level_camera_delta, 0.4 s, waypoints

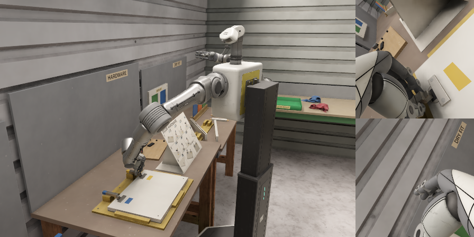R 164 189 2133, -97 -11 -23, -23 4 97, 104, tips 9 -10 133, 25 112 135, 7 113 135, -11 113 131. L -224 759 1384, -19 98 9, -36 1 -93, 10, tips 16 -35 134, 25 -61 134, 6 -61 133, -11 -47 60. Base. Camera 809, 0 31 95, 100 0 0

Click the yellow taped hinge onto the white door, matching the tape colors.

R498500500500500500500 L501510498500500498490t504468486i498514495m500513494r500500500 B500500500
